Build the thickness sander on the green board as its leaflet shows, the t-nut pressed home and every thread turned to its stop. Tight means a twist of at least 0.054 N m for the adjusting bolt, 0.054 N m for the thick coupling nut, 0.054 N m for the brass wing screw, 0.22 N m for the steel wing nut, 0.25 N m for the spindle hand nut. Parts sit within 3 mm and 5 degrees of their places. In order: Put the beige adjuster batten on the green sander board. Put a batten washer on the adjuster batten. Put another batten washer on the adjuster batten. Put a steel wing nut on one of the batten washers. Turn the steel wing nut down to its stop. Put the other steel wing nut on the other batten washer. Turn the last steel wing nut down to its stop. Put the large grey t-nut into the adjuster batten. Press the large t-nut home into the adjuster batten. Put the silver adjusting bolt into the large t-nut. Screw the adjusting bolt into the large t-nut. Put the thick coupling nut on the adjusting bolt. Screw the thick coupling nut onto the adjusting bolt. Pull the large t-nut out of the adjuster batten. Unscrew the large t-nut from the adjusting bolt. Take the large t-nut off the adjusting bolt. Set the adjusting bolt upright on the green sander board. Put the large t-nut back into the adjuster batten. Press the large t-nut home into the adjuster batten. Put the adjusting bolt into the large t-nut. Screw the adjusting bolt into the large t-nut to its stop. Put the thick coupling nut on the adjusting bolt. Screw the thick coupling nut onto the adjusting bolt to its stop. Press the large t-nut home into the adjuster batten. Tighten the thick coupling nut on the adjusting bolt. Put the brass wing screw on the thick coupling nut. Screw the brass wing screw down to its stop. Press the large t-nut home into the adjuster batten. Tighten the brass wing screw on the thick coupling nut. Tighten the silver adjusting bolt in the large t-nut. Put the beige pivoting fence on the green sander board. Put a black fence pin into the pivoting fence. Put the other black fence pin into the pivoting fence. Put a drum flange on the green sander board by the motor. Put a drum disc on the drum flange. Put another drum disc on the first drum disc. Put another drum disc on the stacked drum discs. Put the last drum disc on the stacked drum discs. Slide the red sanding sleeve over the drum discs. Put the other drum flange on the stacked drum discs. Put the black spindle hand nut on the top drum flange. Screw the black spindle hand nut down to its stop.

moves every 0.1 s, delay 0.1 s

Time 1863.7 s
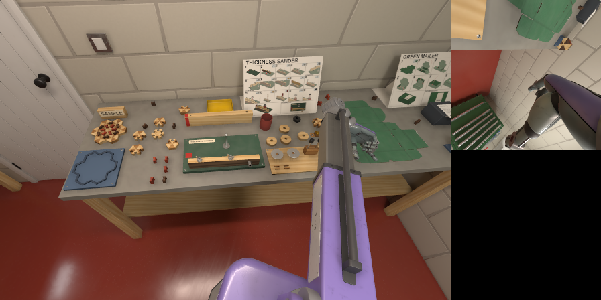C552 R630663365508521403592537516065t515490622i516603619m507536586r492531578l482532570e594635385

B506427500
B506428500
B506432500
B505436500
B505439500
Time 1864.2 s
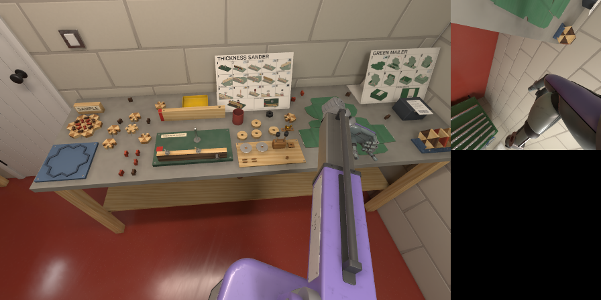C552 R630663365508521403592537516065t515490622i516603619m507536586r492531578l482532570e593635385

B505443500
B504447500
R500499499 B504452500
B503458500
B503463500
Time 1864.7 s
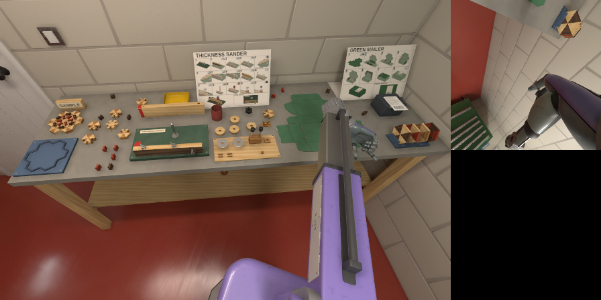C552 R630663365508521403592537516065t515490622i516603619m507536586r492531578l482532570e593635385

B503468500
B503474500
B502480500
B501487500
B500493501
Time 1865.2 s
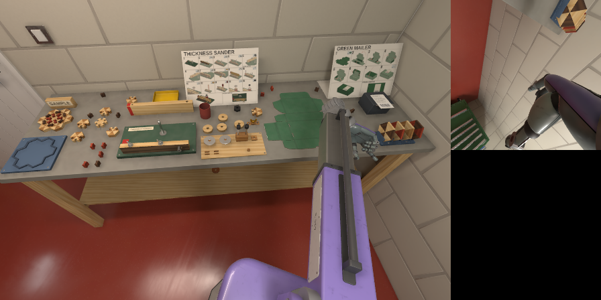C552 R630663365508521403592537516065t515490622i516603619m507536586r492531578l482532570e593635385

hold
hold
hold
hold
hold
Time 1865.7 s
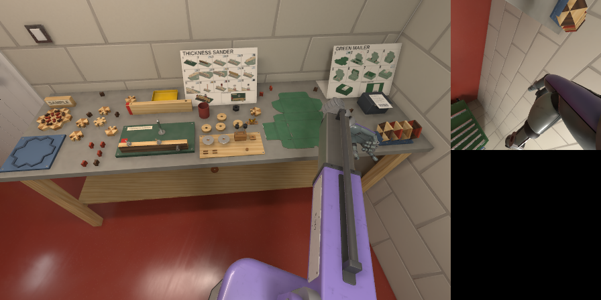C552 R630663365508521403592537516065t515490622i516603619m507536586r492531578l482532570e594635385

R500503499e500504500
R500510499e500511500
R500519499e500520500
R500525499e500526500
R500528499e501529499
R500526499e501527499
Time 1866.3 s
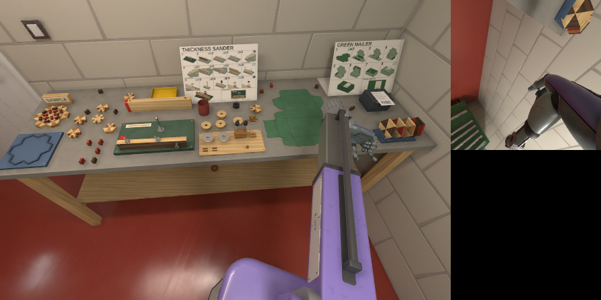C552 R630664365508521403592537516065t515490622i516603619m507536586r492531578l482532570e594636385

R501523499e500524500
R501520499e500521500
R500519498e500520499
R500521498e500522499
R500520499e500521500
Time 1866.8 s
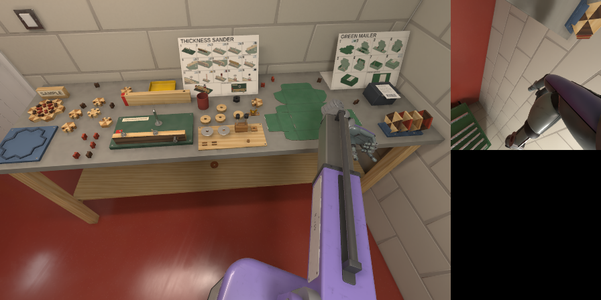C552 R630665365508521403592537516065t515490622i516603619m507536586r492531578l482532570e594637385

R500515499e500517500
R500507499
hold
hold
hold
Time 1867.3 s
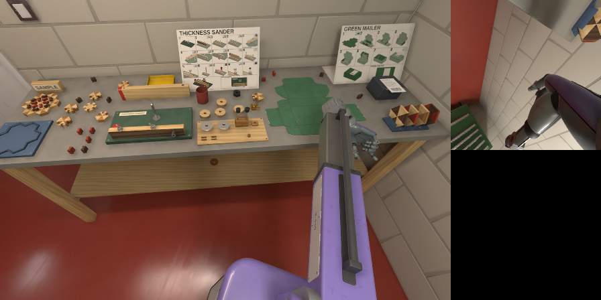C552 R630663365508521403592537516065t515490622i516603619m507536586r492531578l482532570e594635385

hold
R496496492496488502500t500502500i500499500
R490491484491476504500t500505500i500496501
R478486476488468504500t500508500i500493502
R468485475488468504500t500510500i499491503
